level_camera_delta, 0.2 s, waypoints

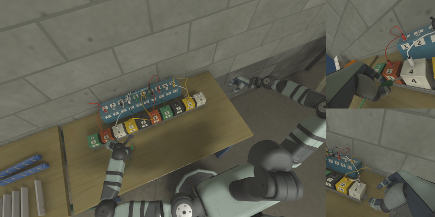R 343 849 560, -56 82 -15, -25 1 97, 16, tips 13 20 104, 12 59 105, 6 37 63, -8 34 55. L -356 990 294, -13 94 33, 94 22 -27, 4, tips 13 -27 104, 13 -49 105, 6 -37 55, -8 -35 48. Base. Camera 1915, -6 89 46, 100 6 0

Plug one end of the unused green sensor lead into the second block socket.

R500500500500500500501t500500500i500500500m500500500r500500500 L483482505485509509496t501494499i501506498m500500500r500500500 B500500500
